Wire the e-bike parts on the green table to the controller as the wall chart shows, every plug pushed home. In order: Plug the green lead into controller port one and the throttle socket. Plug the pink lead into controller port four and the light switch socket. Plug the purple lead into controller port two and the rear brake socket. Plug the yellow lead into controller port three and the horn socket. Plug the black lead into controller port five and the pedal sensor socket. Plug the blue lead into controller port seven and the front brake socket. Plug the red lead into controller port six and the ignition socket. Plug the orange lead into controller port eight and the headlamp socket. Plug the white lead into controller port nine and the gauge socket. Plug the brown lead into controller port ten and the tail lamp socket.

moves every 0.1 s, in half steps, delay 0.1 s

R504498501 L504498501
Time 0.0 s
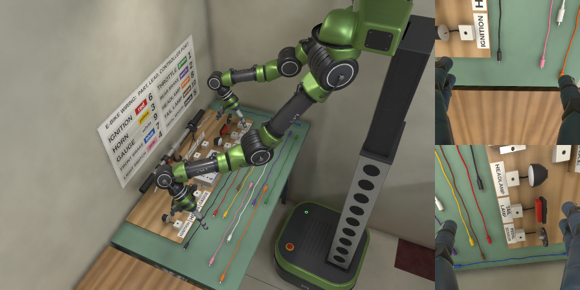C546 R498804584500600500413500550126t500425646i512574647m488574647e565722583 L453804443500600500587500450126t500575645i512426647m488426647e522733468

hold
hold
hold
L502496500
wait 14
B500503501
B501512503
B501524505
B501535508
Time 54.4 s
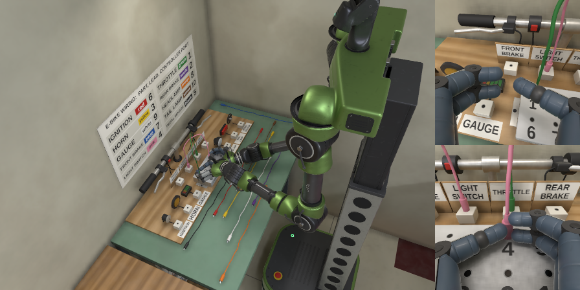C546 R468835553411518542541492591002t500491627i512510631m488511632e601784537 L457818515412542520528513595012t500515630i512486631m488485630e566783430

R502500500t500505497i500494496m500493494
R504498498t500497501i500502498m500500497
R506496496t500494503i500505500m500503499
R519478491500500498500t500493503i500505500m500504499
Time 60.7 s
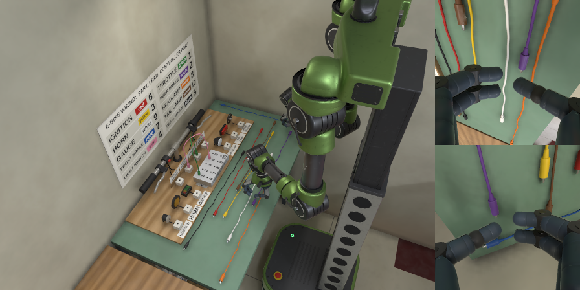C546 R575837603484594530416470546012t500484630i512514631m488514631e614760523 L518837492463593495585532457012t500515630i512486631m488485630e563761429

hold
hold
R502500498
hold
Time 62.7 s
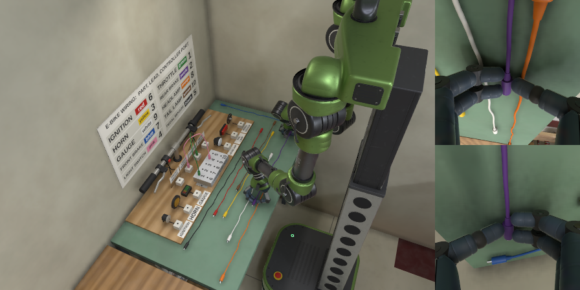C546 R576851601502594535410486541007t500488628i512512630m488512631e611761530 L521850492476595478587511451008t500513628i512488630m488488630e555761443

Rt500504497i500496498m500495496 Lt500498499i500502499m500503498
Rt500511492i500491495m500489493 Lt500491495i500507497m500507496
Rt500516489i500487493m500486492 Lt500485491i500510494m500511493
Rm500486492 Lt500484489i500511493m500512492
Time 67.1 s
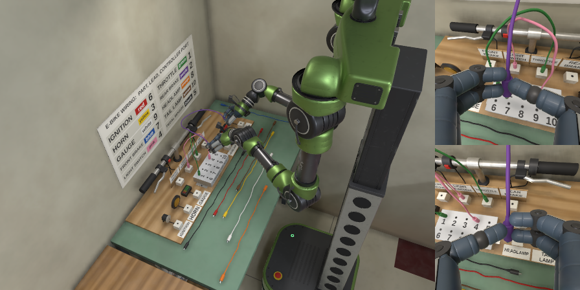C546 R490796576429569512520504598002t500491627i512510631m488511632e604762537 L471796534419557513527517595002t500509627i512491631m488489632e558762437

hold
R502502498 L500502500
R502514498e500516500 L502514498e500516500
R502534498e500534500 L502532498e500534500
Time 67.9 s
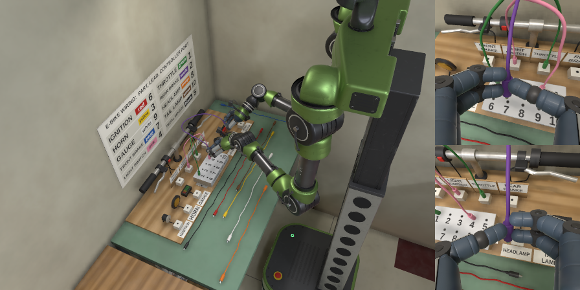C546 R489804576429569512520503598002t500491627i512511631m488511632e604768537 L471804534419557513527517595002t500509627i512491631m488489632e558768437

hold
R502506498
hold
hold
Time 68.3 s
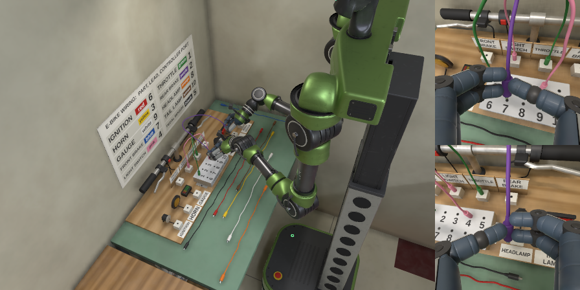C546 R489808576428569512520503598002t500491627i512511631m488511632e604774537 L471808534419557513527517595002t500509627i512491631m488489632e558774437

hold
hold
hold
hold
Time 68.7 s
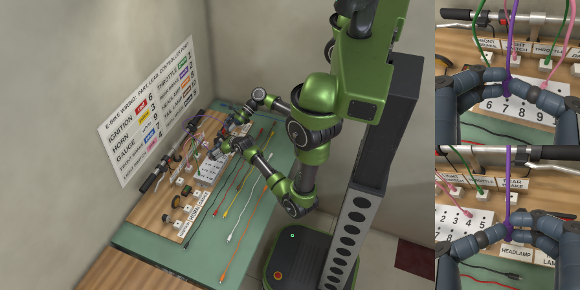C546 R489808576429569512520503598002t500491627i512511631m488511632e604774537 L471808534419557513527517595002t500509627i512491631m488489632e558774437

R480508503507500512500 L494506500509504509500
R458518509511500523500 L486516501515508517500
R439532514516500533500 L480528501520508525500
R431540514516500535500 L476532501522506529500
R427546517518500535500t500511493i500489493m500488492 L474540504520504529500
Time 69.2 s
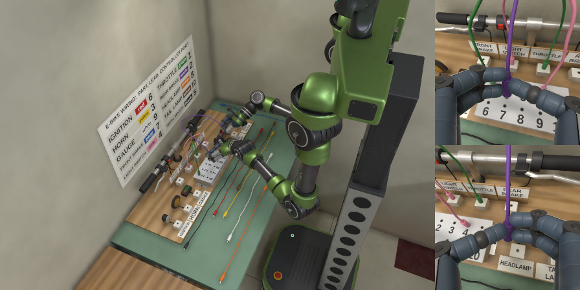C546 R484811577422561515520501598002t500491627i512511631m488511632e603774538 L469810535416550519528513595002t500509627i512491631m488489632e559774436

R427552517518500535500t500512492i500488493m500486491 L472548504518500531500
R429556516516500535500t500514491i500487492m500485491 L468560504514496533500
R431560516516500531500 L468570504512492535500
R437562516511500521500 L474564504508492528500
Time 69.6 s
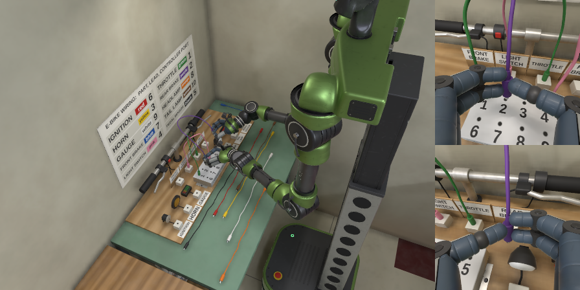C546 R471819580412542520520495598002t500491627i512510631m488511632e595773543 L464817536408533524527508596002t500509627i512491631m488489632e558774438

R445562513507500512500m500485490 L482548503505494520500
R460552508 L488532503501496510500
R474538506 L494522500
R488520501 L498512500
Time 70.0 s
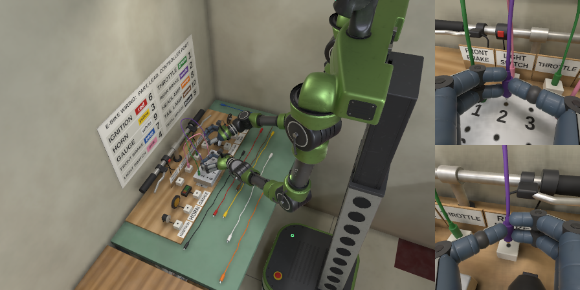C546 R461829583408532522521492598002t500491627i512510631m488511632e583770549 L460827536404519521523508597002t500509627i512491631m488489632e553773445

Rt500510494i500490494m500487493
Rt500509495i500491495m500489493
hold
hold
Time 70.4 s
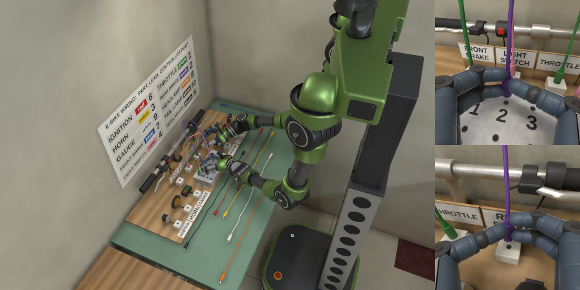C546 R459832583408532522521492598002t500491627i512510631m488511632e580769551 L459828536404519520522508597002t500509627i512491631m488489632e552773446

R500510500498502500500 L498508498504498502500
R500518502 L498516496506498504500
R500524502 L500516496506498504500
R500522500 L502510496
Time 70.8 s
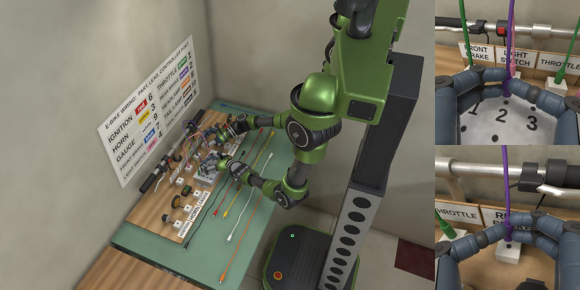C546 R459833583408533522521493597002t500491627i512510631m488511632e579769552 L459829536404518520521507597002t500509627i512491631m488489632e551773447

R502518500 L502508498502500502500
R508516498 L502512498
R514516495t500510494i500490494m500488493 L502516498
R516516495t500512493i500489494m500487492 L502518498
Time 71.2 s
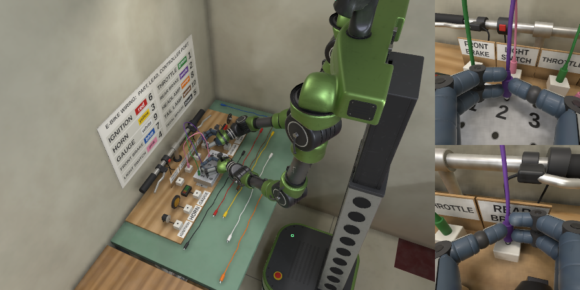C546 R459836584408532523521493597002t500491627i512510631m488511632e576768553 L459831536403516520521505598002t500509627i512491631m488489632e550773449

R518520495t500513491i500488493m500485491 L504520498t500490494m500512493
R514522495t500514490m500485490 L504522496t500488492i500511493m500513492
R512524495i500488493 L506526494t500487491i500512492m500514491
R510528495m500484489 L506528494t500486490
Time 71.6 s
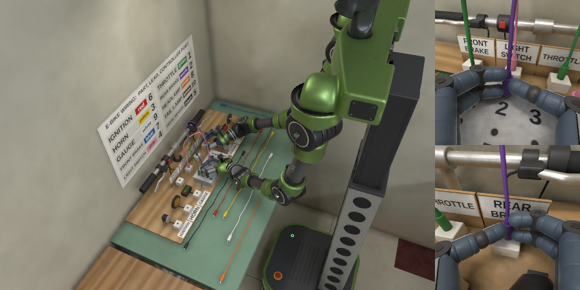C546 R460837583408531523521493597002t500491627i512510630m488511633e576767553 L459833536403516520521505598002t500510627i512491631m488489631e548772451

Lm500515491
L504518494
hold
hold
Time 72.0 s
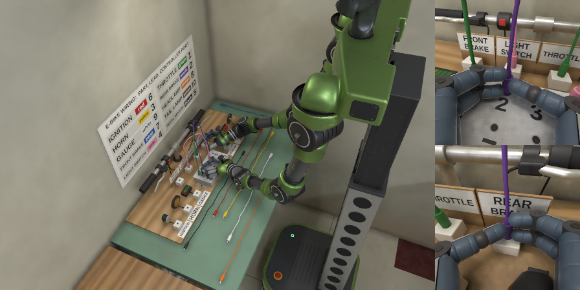C546 R460838583408532522521492597002t500491627i512510630m488511633e575767554 L459834536403515520521505598002t500509627i512491630m488489631e547772452

hold
hold
hold
hold
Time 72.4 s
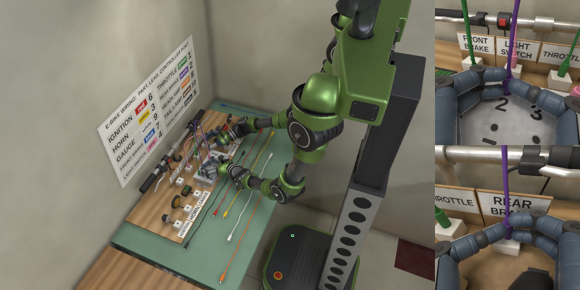C546 R460838583408532522521492597002t500491627i512510630m488511633e575767554 L459834536403515520521504598002t500509627i512491630m488489631e548772452

hold
hold
hold
Rm500485490 L504516494
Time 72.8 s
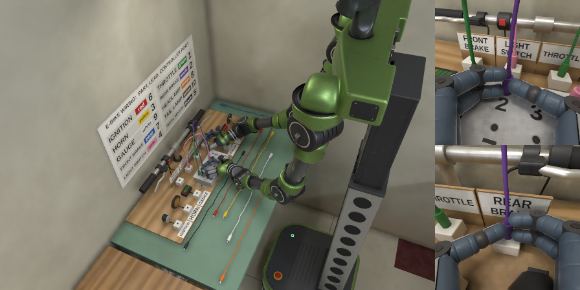C546 R460838583408532522521492597002t500491627i512510630m488511633e575767554 L459834536403515520521504598002t500509627i512491630m488489631e548772452

R506510498t500512492i500490494m500486491 L502508496t500488492i500510493m500513492
R502502498t500505497i500496498m500493494 L502500498t500495497i500504497m500506496
R502500498t500496501i500503500m500501497 Lt500503501i500497499m500499498
R508496498t500494502i500505501m500503498 L506496498t500506502i500495500m500497499
R534482492t500493503 L518482495t500507503i500494500m500496499
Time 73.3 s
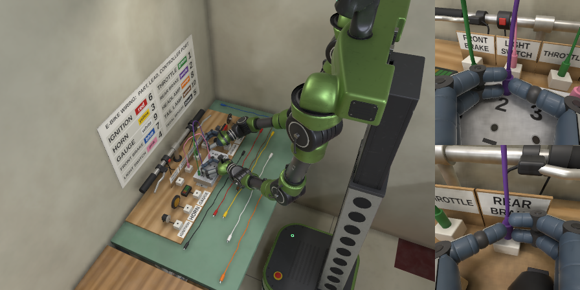C546 R460838583408533522521493597003t500490627i512510629m488512632e576768553 L459834536403516520521505598003t500510627i512490630m488489631e548772451

R563466484t500494503i500504502m500503500 L532466492500500498500i500495501
R587450477498504496500t500498501i500502501 L535454490497504490500t500502501i500498501
R595440474495508490500i500501500 L533452490495506482500
R593436474495512486500t500501499i500499499 L530450492490510475500t500499500m500500501
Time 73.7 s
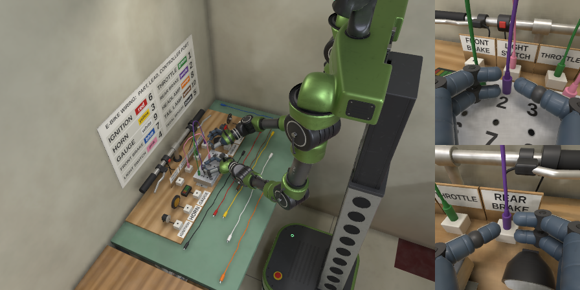C546 R468834582409534523522493597014t500483630i512515631m488514631e588772547 L462831535404518520521505598014t500516630i512485631m488485630e553773445

R591436476493514482500 L528448492488512469500i500501500
R587436477493516480500i500499500 L528452494488514469500
R583440479491516479500 L526458492488512471500m500501500
R559456484493512484500 L524468493490512475500
